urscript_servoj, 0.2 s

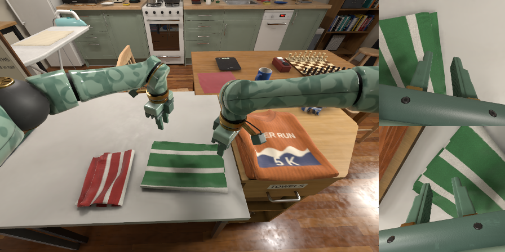R joints 109 30 -109 105 117 -87 47, 483 -113 875, 2 1 -100, -79 61 -1, 30. L joints 100 18 -97 71 -121 98 89, 599 101 878, 4 1 -100, 91 -40 3, 28. Torso joints 258. Base. Head 0 46. Camera 181 0 1294, 70 0 -72, 0 -100 0
servoj([1.8967, 0.5159, -1.9031, 1.8268, 2.0427, -1.5133, 0.8179]) # right
rq_move(186) # right
servoj([1.7377, 0.3102, -1.6957, 1.2305, -2.1055, 1.7038, 1.5615]) # left
rq_move(191) # left
set_torso([0.258])
set_base([0.000, 0.000, 0.0000])
set_head([0.0016, 0.7999])

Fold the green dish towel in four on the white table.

servoj([1.9391, 0.5266, -1.9343, 1.9026, 2.0529, -1.4922, 1.0194]) # right
servoj([1.7498, 0.2802, -1.6994, 1.2314, -2.0982, 1.6999, 1.4975]) # left
set_base([0.000, 0.000, -0.0002])
